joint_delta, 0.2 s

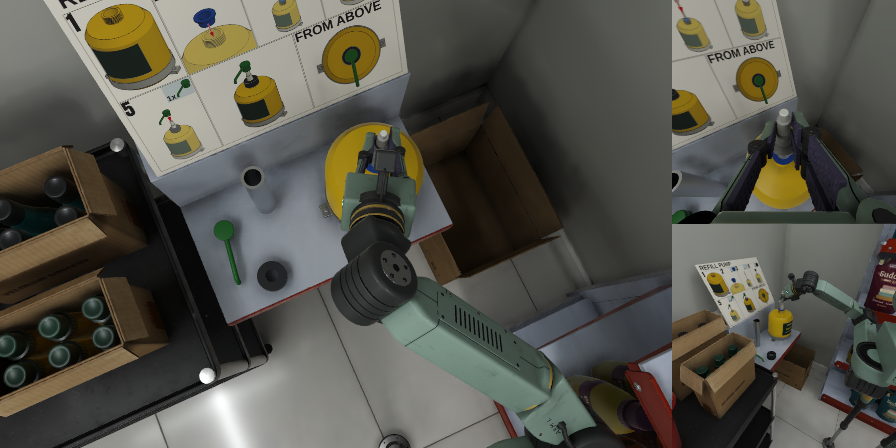R joints 96 95 -57 118 -117 88 56, 671 -359 271, 64 -51 -57, -62 -78 0, 19. Torso joints 574. Base. Camera 488 -169 1005, 17 -11 -98, -53 -85 0

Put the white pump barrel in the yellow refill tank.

R508477474526473490513490 B500500500
